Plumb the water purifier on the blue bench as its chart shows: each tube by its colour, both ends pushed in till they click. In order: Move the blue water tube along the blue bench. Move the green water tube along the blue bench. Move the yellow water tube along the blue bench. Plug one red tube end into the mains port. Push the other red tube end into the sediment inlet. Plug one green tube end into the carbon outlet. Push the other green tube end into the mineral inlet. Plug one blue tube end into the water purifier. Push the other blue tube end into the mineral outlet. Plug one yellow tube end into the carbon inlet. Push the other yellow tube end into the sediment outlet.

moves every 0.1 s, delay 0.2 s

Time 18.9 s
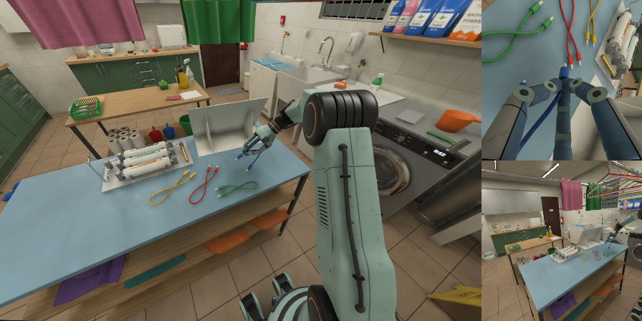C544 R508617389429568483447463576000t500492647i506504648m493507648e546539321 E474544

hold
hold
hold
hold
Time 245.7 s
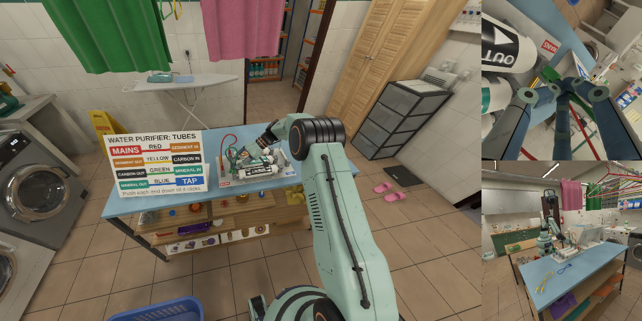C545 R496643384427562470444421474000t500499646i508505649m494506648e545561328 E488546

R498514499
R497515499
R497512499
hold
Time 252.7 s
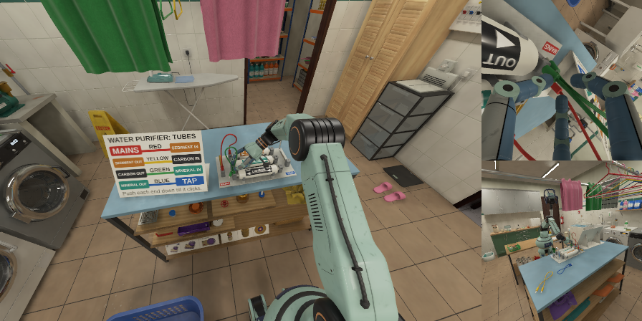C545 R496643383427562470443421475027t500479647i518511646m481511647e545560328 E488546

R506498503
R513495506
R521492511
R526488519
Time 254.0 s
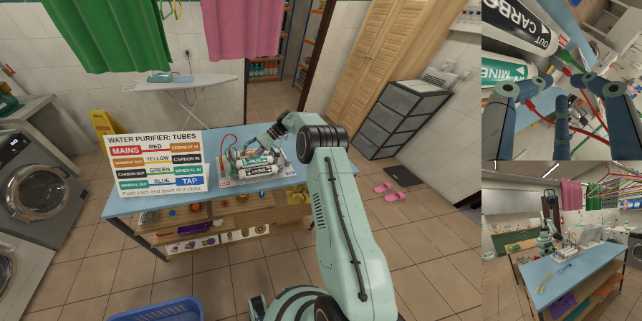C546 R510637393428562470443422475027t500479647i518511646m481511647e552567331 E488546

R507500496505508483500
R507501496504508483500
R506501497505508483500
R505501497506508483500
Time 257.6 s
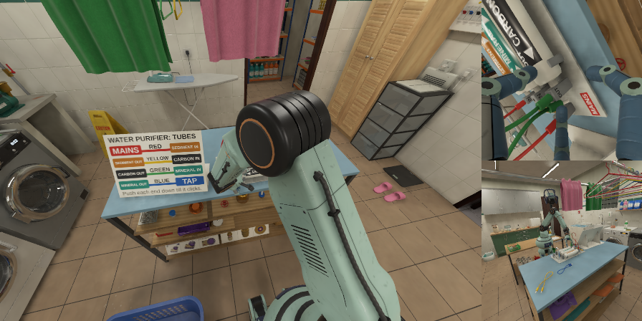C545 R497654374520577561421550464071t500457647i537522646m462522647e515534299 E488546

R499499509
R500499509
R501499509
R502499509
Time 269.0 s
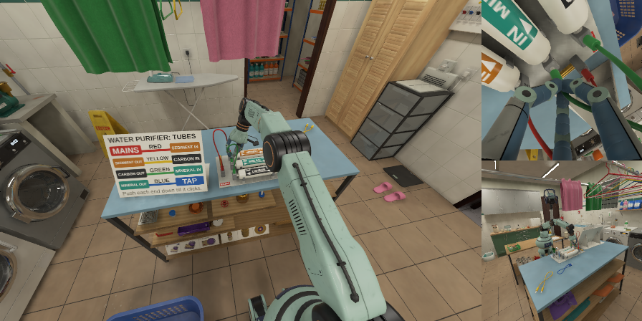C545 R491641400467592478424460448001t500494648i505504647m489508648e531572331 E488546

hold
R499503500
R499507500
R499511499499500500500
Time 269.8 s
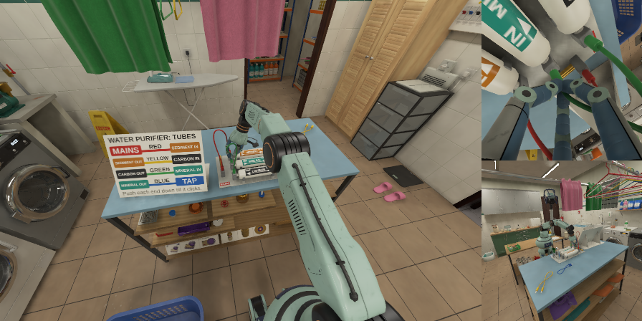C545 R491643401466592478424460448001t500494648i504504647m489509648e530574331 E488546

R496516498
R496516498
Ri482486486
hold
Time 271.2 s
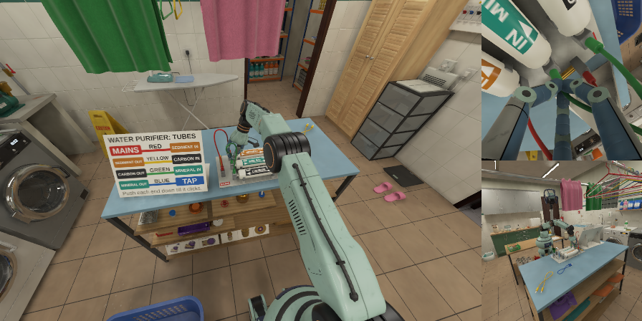C546 R491643400467591477424460449002t500493648i505504647m489508648e531574331 E488546

Ri491495495
Rt500510495i492495495m511492494
R500499500t500505496i497498496m507495495
Rt500494497i506504498m499499497
Rt500487498i512507499m494503498
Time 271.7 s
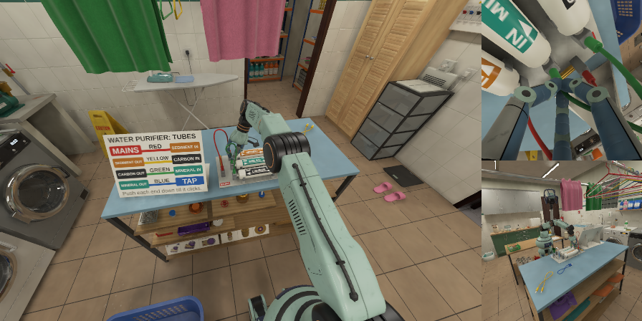C546 R491643400467591477424460449002t500493649i505503647m489508648e531574331 E488546

Rt500487499i512508500m493503499
R501500500i510507500m492504500
Rt500497500i504503500m494503500
Ri501501500m495503500
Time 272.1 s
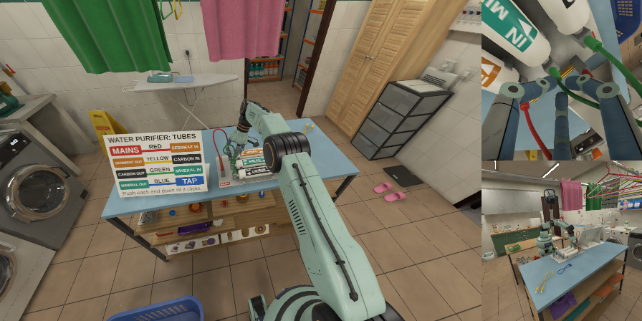C545 R491642400467591477424459449022t500480646i516509646m484509646e531574331 E488546

hold
hold
Rm500501500
R501500501
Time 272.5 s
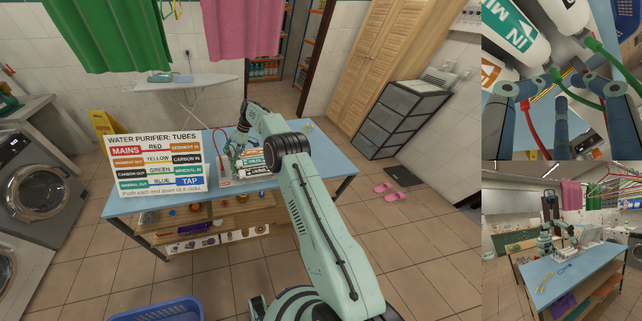C546 R491642400467591477424459449029t500479646i519511646m479512646e531574331 E488546

R503499502m501500500
R507497505m502499500
R511496508
R514497510m502499501
R515497511
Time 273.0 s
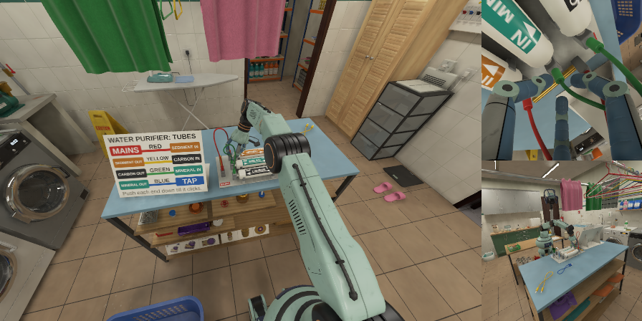C545 R493641402467591477424459449028t500479646i519511646m480512646e532577332 E488546

R515497511m501499501e507546509
R510498507e505545506
R505500502e503525502
Re501507500
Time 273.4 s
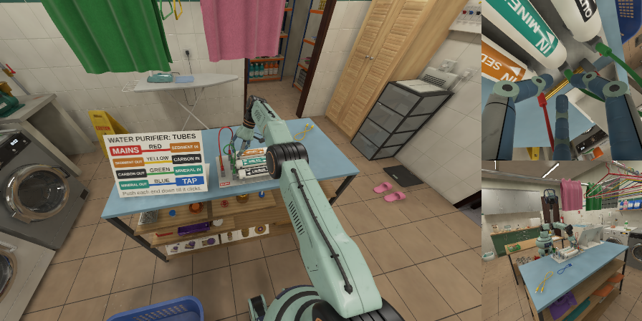C545 R500640406467592477424460448026t500479646i519511646m482511647e535593336 E488546

Rm500500499e500501499
Re500499499
Re500500499
hold
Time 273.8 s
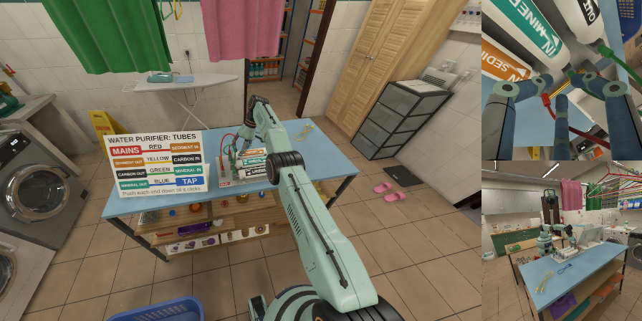C545 R500640406467591477424460449026t500479646i519511646m482510647e535595336 E488546

hold
R501498501500501501500
R503494502500503504500
R503494502
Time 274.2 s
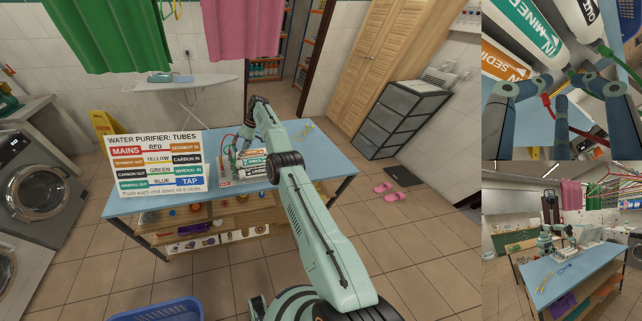C545 R500640406467591477424459449026t500479646i519511646m482510646e535595336 E488546

hold
hold
R500500500500501500500
R500500500
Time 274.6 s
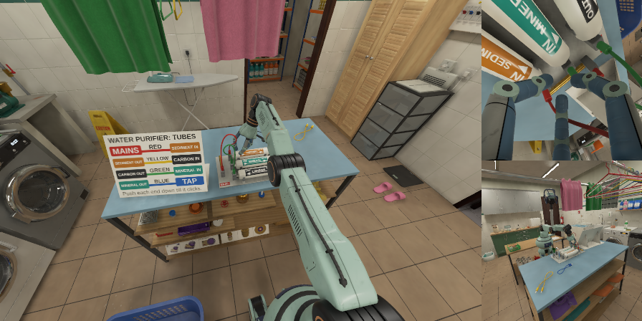C545 R501638407463590478425457450026t500479646i519511646m482510646e537598336 E488546

hold
hold
hold
R501499500499502500500
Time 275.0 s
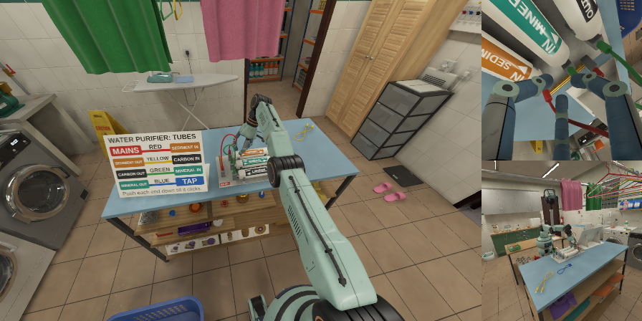C545 R501638407463590478424457451026t500479646i519511646m482510646e537599336 E488546

R502496502497507501500
R503493504493515502500
R504489505490522503500
R505485505487528504500e513471499
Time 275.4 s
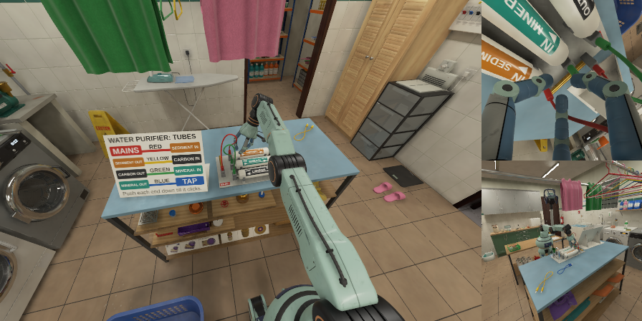C546 R502637408459588478420453463026t500479646i519511646m482510646e538595336 E488546

R507483505483533504500
R510480503480537505500
R511480502478539505500
R511479500478538505500
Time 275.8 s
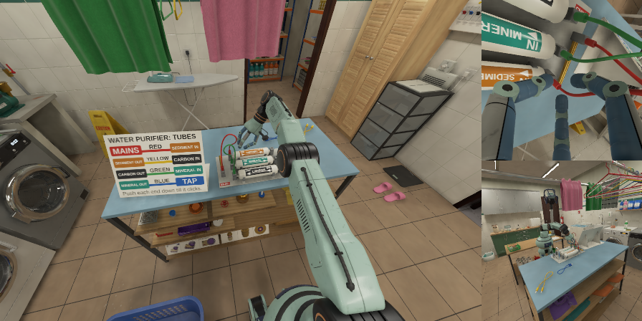C546 R504630410443580481418445516026t500479646i519511646m482510646e545581335 E488546

R511482498478535505500
R511484497480531505500
R510488497483525504500
R507492497488518503500
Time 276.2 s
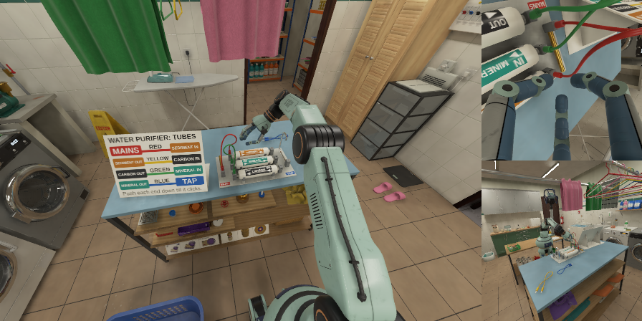C545 R508621409429570490446455571026t500479646i519511646m482510646e551564330 E488546

R504495499493510501500
hold
hold
R500501500
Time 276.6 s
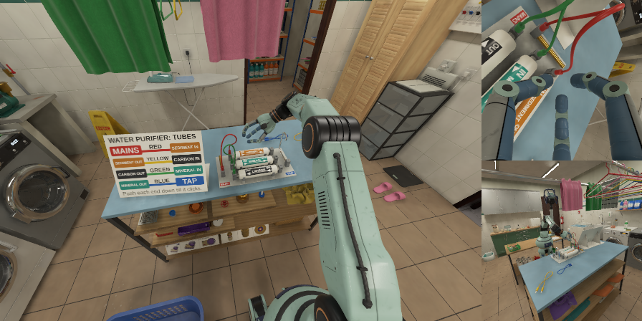C545 R510618409426567495461463584026t500479646i519511646m482510646e553558328 E488546

B501499500
B504495500
B507490500
B511485500
B514480501
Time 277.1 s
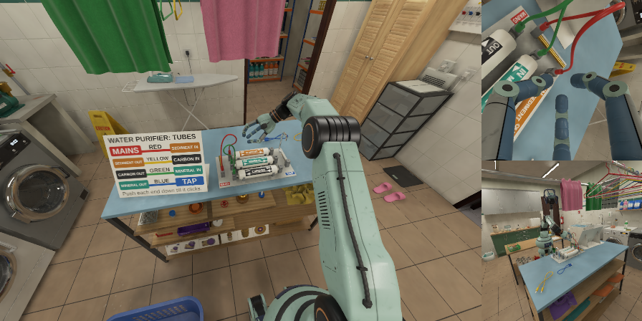C545 R510618409426567495460463584026t500479646i519511646m482510646e554558329 E488546

B518475501
B520472500
B522469500
B524467501
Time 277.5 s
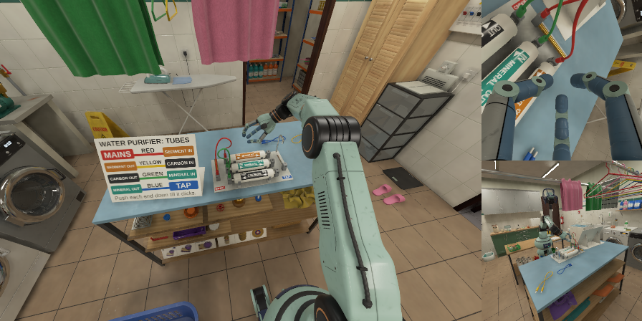C545 R510618409426567495460463584026t500479646i519511646m482510646e554559329 E488546

B525466501
R500500500 B526464501
B527463501
B527463501
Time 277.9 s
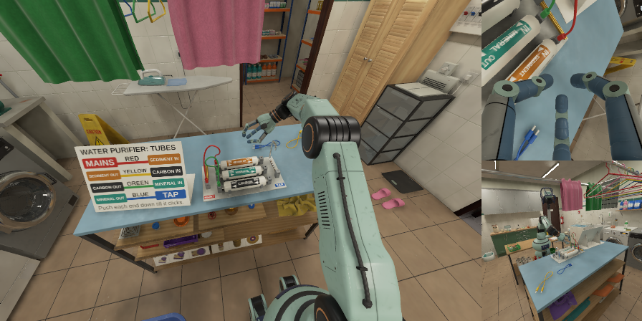C545 R510619409426567495460463584026t500479646i519511646m482510646e555558329 E488546

B526465500
B525466500
B523468501
B520471501
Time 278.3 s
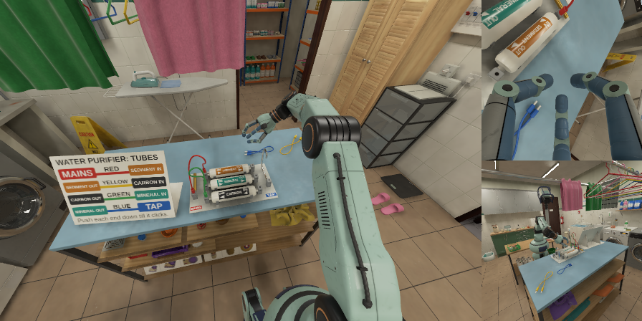C546 R510619409426567495460463584026t500479646i519511646m482510646e554558329 E488546

B518475500
B515479500
B512483500
B509488500
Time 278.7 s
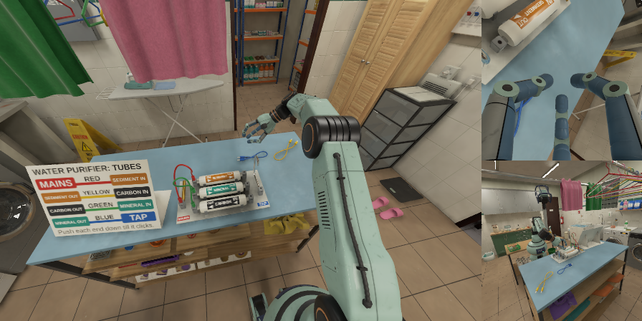C546 R510619409426567495460463584026t500479646i519511646m482510646e553559328 E488546

B505493500
hold
hold
hold
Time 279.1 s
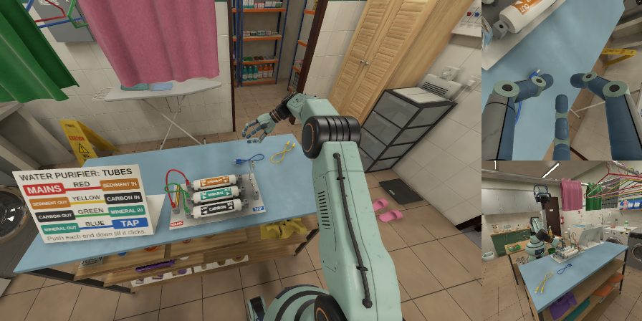C546 R510619409426567495460463584026t500479646i519511646m482510646e553559327 E488546

hold
hold
R502517509501502500500
R503533517502503500500
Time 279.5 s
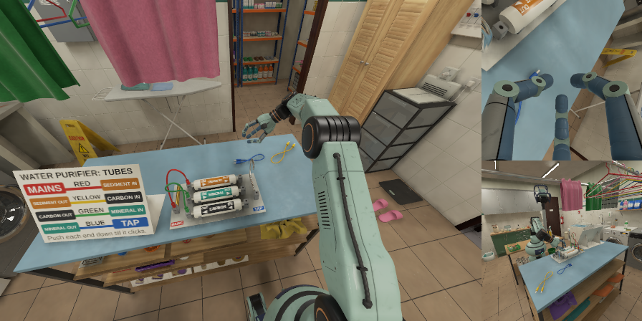C546 R510619409426567495460463584026t500479646i519511646m482510646e553558327 E488546

R504540518502504501500
R503540516502504501500
R502537511
R500537507
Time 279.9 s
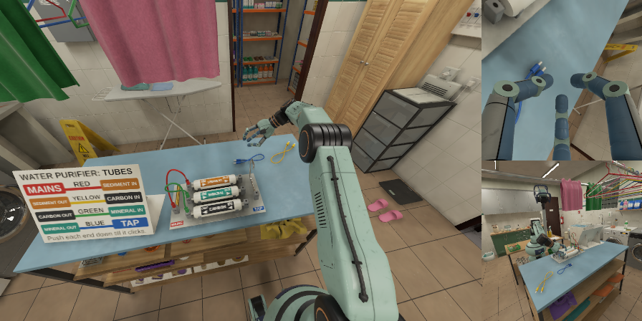C546 R512632415425567499464461585026t500479646i519511646m482510646e554570332 E488546

R500536505
R499534504
R500521503
R500507501
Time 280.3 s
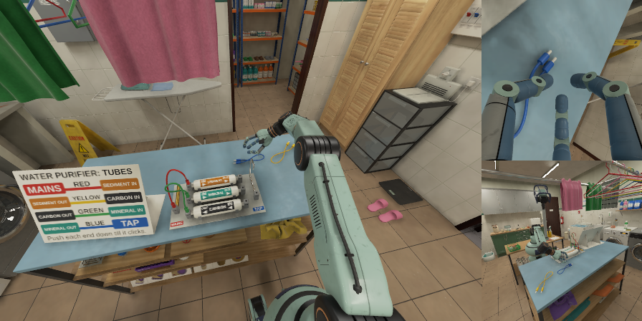C546 R512648418425567500465460585026t500479646i519511646m482510646e554583336 E488546

hold
hold
R495506494500497496500
R490512487500494493500
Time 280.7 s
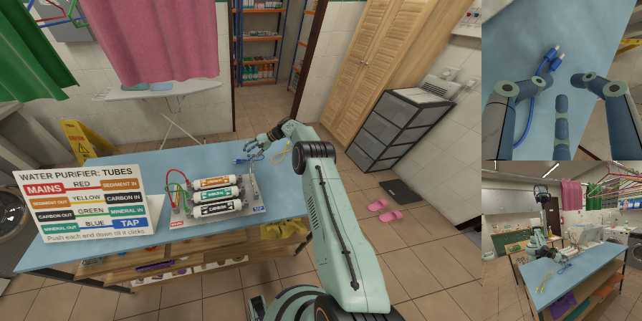C545 R512652419425567501465460585026t500479646i519511646m482510646e554584336 E488546

R487515484499492493500
R488514486499492493500
R491514489499494494500
R494514492499496496500
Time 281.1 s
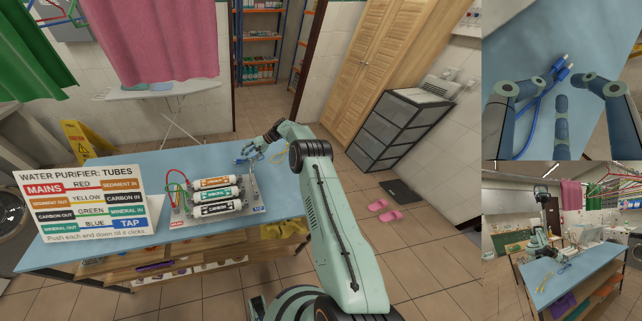C545 R508657414432573494454464581026t500479646i519511646m482510646e549583336 E488546

R498513496
R500509499
R500505500
hold
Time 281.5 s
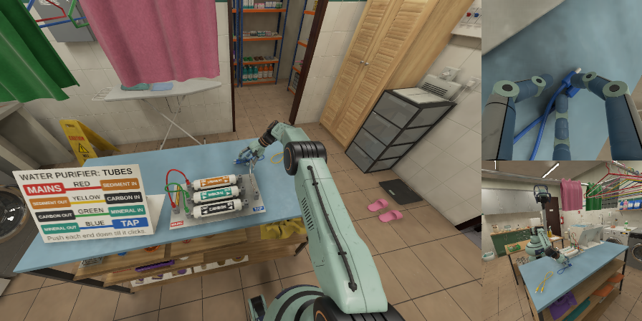C545 R506663411436576490449467579026t500479646i519511646m482510646e548585336 E488546

hold
R500500500500499500500m499500500
Rm498500500
R500501500t500505500i497498500m503498500
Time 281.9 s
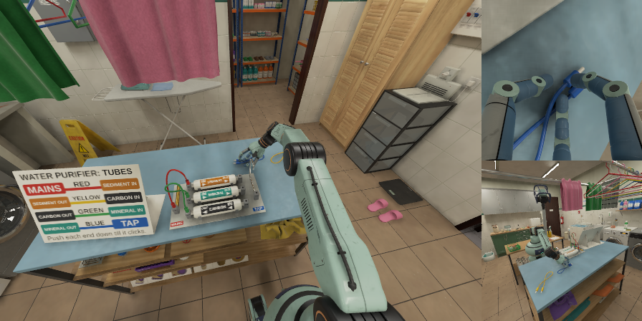C545 R506663411436576490449467579026t500479646i519511646m483511646e548586336 E488546

R500502501
R500502502i496498500
R500503503t500505500i496498500m503498500
R499503502i496498500m503498500
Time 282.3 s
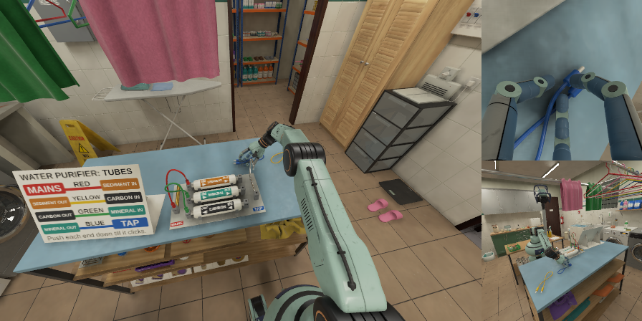C545 R506664411436576489448467579020t500483646i516509646m485509646e548587336 E488546

R499502501t500505500i496498500m502498501
R499502501t500505500i496498500m501498501
Rt500505500i496498500m502498501
Rt500505500i496498500m502497501
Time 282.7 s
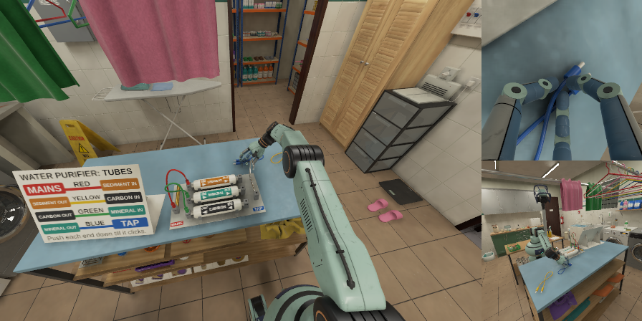C545 R506664412436576490448467579010t500488646i512507646m490507646e548589337 E488546

Rt500506499i496497500m503497500
Rt500507499i496497500m504496500
Rt500507499i496497500m500498500
R500498500t500503498i495497499
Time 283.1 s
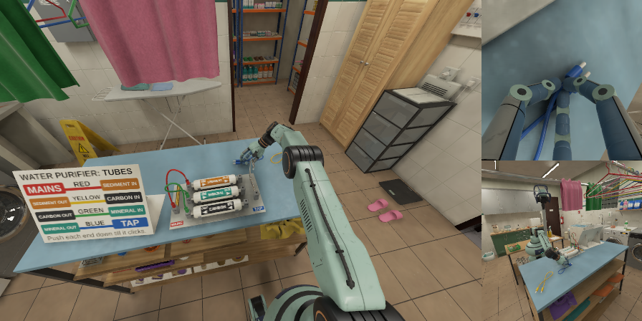C545 R506664412436576490448467579004t500491648i508505647m491507647e548589337 E488546

R499492500t500502498i494496499
R500481500i494496499
R501470500t500504498m502497499
R505463499500501504500t500510496i491495494m510493495
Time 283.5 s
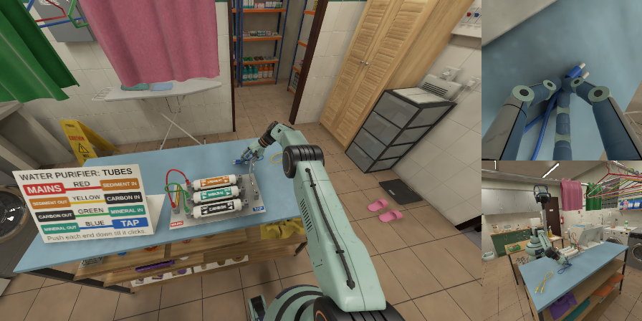C546 R506662412436576489448467579003t500490648i506504648m490508648e548586336 E488546

R511459499500503512500t500516492i485491488m517489489
R517458498501503516500t500519489i480488483m522486485
R521460496502503516500
R524463493503501508500i481488485m520487486
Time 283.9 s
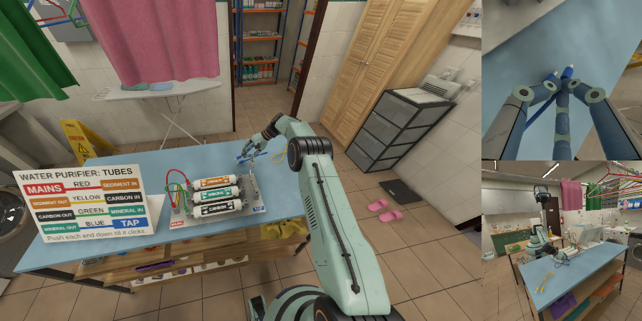C545 R509645412428568492454461580000t500493647i504503647m492507647e553575334 E488546

R526467491504497495500
R521475492504496489500
R510489496
R502498499
